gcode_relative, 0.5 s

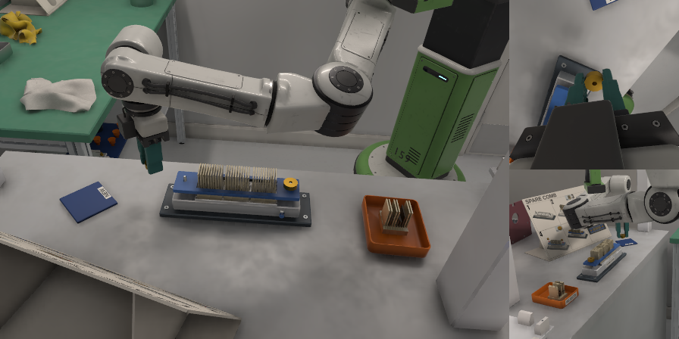R 868 26 89, 1 0 -100, 3 -100 0, 25. Base. Camera 1037 653 608, -42 -64 -65, -85 52 4

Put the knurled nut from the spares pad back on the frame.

G91 G1 X-34.9 Y40.8 Z33.8 A-0.1 B0.0 C47.4 S0.0
